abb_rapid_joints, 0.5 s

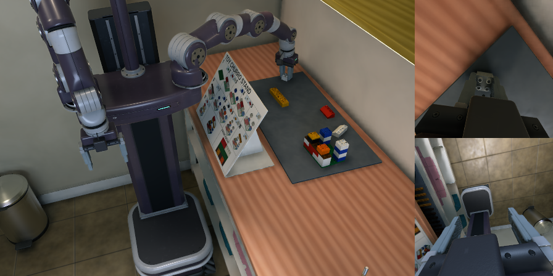R joints -11 3 25 125 0 27 11, 321 -134 224, 0 0 -100, 0 -100 0, 94. L joints 117 80 11 35 0 48 7, -202 707 28, -5 9 -99, 83 55 1, 31. Torso joints 827. Base. Camera 1152 -14 975, -73 17 -66, 27 96 -6
T_ROB_R: MoveAbsJ [-11.3,3.1,24.9,125.1,0.1,27.0,11.3], vmax, fine, tool0;
T_ROB_R: g_MoveTo 94.0;
T_ROB_L: MoveAbsJ [116.7,80.2,10.5,34.8,-0.4,48.2,7.0], vmax, fine, tool0;
T_ROB_L: g_MoveTo 30.8;
Set_torso [827.3];
Set_base [0.0,0.0,0.0];

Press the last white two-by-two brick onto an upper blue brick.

T_ROB_R: MoveAbsJ [-11.2,3.1,25.0,125.1,0.1,26.9,11.1], vmax, fine, tool0;
T_ROB_L: MoveAbsJ [116.6,76.0,12.0,37.8,-0.4,48.1,7.0], vmax, fine, tool0;
T_ROB_L: g_MoveTo 20.3;
Set_base [0.0,-0.1,0.0];
